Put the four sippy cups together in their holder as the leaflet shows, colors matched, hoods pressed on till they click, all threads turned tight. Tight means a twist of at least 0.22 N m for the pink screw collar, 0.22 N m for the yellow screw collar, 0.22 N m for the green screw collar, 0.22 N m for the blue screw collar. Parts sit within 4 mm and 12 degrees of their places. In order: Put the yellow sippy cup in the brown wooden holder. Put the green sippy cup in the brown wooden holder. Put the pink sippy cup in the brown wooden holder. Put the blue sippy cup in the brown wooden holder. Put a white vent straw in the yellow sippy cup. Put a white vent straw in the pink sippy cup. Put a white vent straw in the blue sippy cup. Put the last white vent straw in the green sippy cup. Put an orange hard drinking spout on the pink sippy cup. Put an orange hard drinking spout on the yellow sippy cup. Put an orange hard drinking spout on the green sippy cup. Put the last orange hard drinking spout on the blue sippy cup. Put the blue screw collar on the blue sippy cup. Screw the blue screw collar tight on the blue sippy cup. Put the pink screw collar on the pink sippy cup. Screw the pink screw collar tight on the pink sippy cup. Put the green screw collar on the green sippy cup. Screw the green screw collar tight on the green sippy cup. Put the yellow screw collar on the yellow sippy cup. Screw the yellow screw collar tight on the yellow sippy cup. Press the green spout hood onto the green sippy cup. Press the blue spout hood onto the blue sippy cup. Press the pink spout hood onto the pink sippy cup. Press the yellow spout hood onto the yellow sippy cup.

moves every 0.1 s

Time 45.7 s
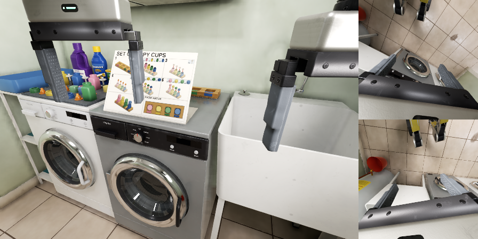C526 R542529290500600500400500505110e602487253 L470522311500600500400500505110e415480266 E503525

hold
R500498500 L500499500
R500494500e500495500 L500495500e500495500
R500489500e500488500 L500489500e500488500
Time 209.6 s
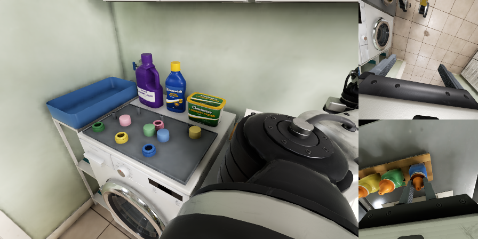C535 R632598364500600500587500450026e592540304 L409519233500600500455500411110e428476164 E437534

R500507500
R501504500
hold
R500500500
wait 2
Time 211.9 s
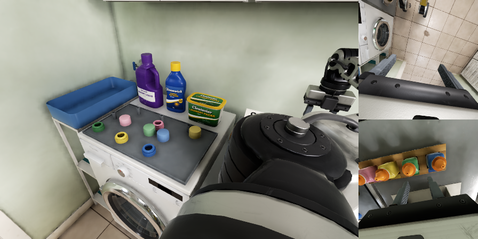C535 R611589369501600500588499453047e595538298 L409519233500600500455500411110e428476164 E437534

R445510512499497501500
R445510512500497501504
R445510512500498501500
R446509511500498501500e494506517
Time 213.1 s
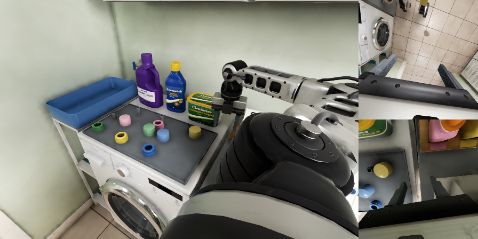C535 R541601382500600500593500463061e582543322 L409519233500600500455500411110e428476164 E437534

R445509498500497501500e479496525
R445509495500498501500e476496525
R445509494500498500500e474494525
R445509494500497500500e470491526
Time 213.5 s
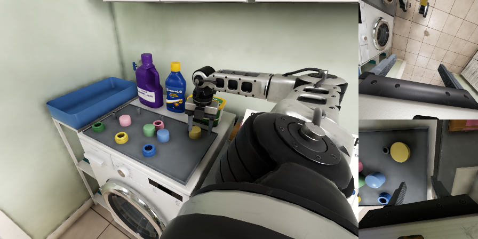C535 R520605380500600500594500466064e571541334 L409519233500600500455500411110e428477164 E437534

R446510493500497500500
R445509494500498501503
R445509494500498501500
R446509494500497501500
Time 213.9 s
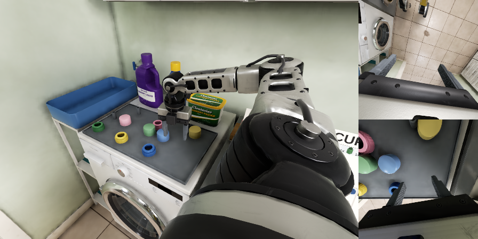C535 R493610377500600500595500470067e555536344 L409519233500600500455500411110e428476164 E437534

R446509493500497500500
R449509493500498500500
R460507495500498501500
R475504498e476496503
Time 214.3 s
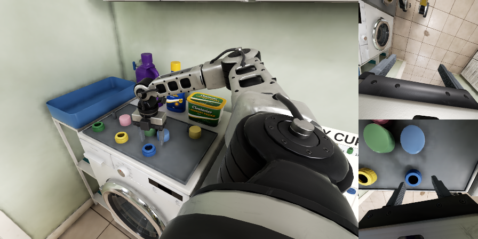C535 R473613374500600499596500474067e536534350 L409519233500600500455500411110e429476164 E437534

R487501499
R494500499
R498501500
hold
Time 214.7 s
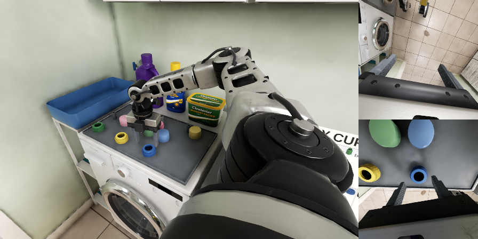C535 R469614374500600499597500474067e532534351 L409519233500600500455500411110e428477164 E437534

hold
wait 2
R502504501
R503510501500500499500
R503517501
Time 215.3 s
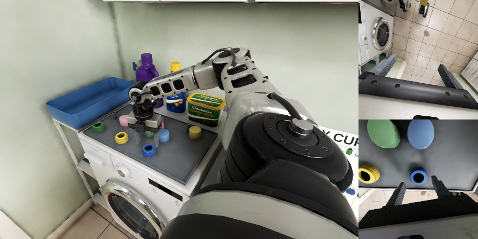C535 R470616374500600499597500474067e532534351 L409519233500600500455500411110e428477164 E437534

R501521500
R501519500
R501514500
R500507500
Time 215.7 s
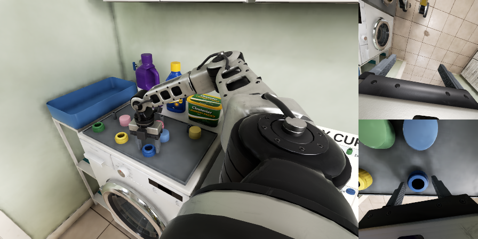C535 R470623374500600499597499474067e530536351 L409519233500600500455500411110e428477164 E437534

hold
R500500500
hold
R500500500500500500473
hold
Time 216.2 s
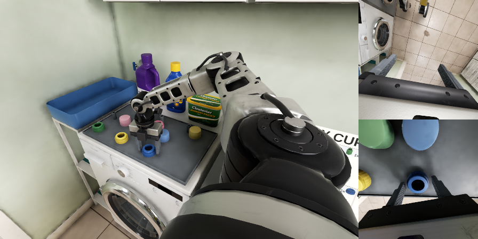C535 R470625374500600499597499474062e529536351 L409519233500600500455500411110e428477164 E437534

hold
hold
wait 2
R503488501501499500500
R509476501501497501500
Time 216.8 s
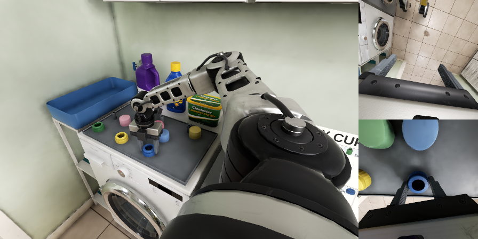C535 R470623374501600500597499475053e531536351 L409519233500600500455500411110e428476164 E437534

R525474503500492501500
R541479505500487500500
R550484506500484500500
R552486506500483500500
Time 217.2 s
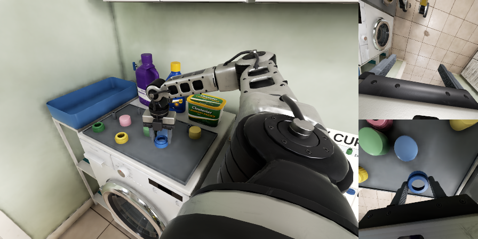C535 R486613376499600501600501491053e548535347 L409519233500600500455500411110e428477164 E437534

R553487506500483499500e545509478
R554488506500483499500e541514477
R554488506500483500500e539512475
R554488506500483500500e535508474
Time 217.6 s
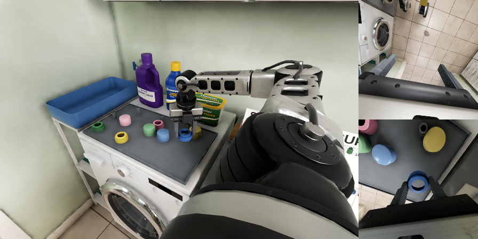C535 R508607379499600501599501517053e567539337 L409519233500600500455500411110e428476164 E437534

R554487506500483499500e529508475
R554487506500483499500e525507476
R554488505500483499500e523507475
R554488503500483499500
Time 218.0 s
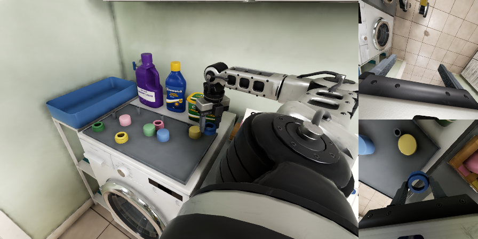C535 R532602382500600500591500541053e579543326 L409519233500600500455500411110e428476164 E437534

R553487500500483500500
R554487496500483500500
R554487494500483500500e517500474
R553487491500483499500e515500475
